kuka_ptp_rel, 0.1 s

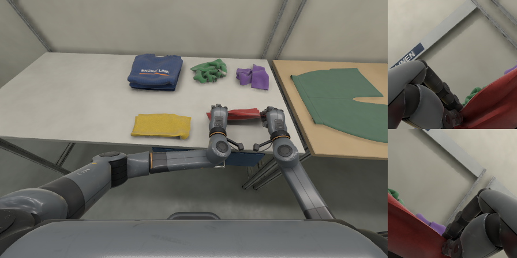R joints -19 30 -4 105 -92 -10 121, 553 -316 900, 78 -6 -63, 63 -4 78, 1, tips 17 35 123, 24 51 125, 6 54 127, -13 47 121. L joints 40 14 -80 83 -50 -75 104, 566 -118 902, 78 -5 -62, -62 4 -78, 0, tips 16 -37 123, 24 -50 125, 6 -53 127, -13 -48 121. Torso joints 659. Base. Head 0 55. Camera 122 0 1403, 57 0 -82, 0 -100 0

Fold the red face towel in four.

R: PTP_REL {A1 -1.42, A2 1.03, A3 -0.42, A4 0.76, A5 -1.01, A6 -0.89, A7 1.76}
R: GRIP(0.0)
L: PTP_REL {A1 -0.95, A2 0.18, A3 -0.52, A4 0.82, A5 -0.59, A6 -0.59, A7 -0.08}
